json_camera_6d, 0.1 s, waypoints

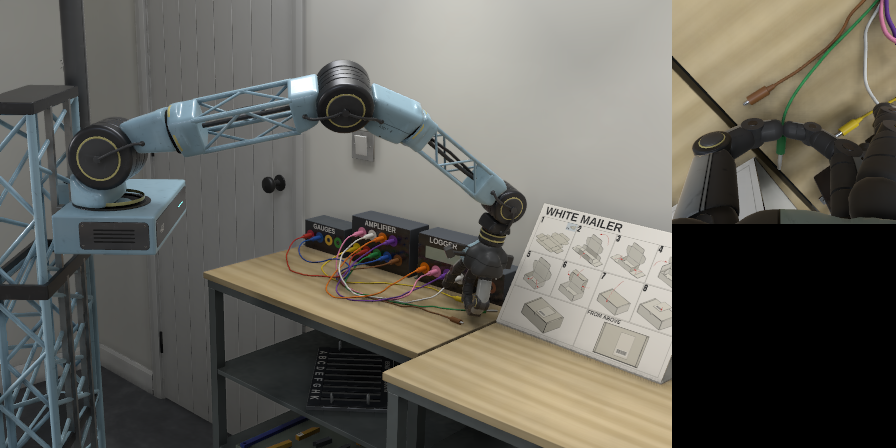R 314 202 2079, -23 91 35, -10 -38 92, 0, tips 0 -13 158, 30 117 163, 0 8 160, -30 117 162. Base. Camera 757, 1 -97 -26
{"arm": {"position": [0.314, 0.202, 2.079], "rotation": [-0.968, -0.172, -0.181, -0.105, -0.381, 0.919], "gripper": 0.000, "thumb": [0.000, -0.013, 0.158], "index": [0.030, 0.117, 0.163], "middle": [0.000, 0.008, 0.160], "ring": [-0.030, 0.117, 0.162]}, "base": [0.000, 0.000, 0.000]}

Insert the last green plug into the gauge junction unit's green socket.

{"arm": {"position": [0.314, 0.164, 2.068], "rotation": [-0.972, -0.159, -0.173, -0.103, -0.372, 0.922], "gripper": 0.000, "thumb": [0.000, -0.010, 0.157], "index": [0.030, 0.117, 0.163], "middle": [0.000, 0.002, 0.157], "ring": [-0.030, 0.116, 0.163]}, "base": [0.000, 0.000, 0.000]}
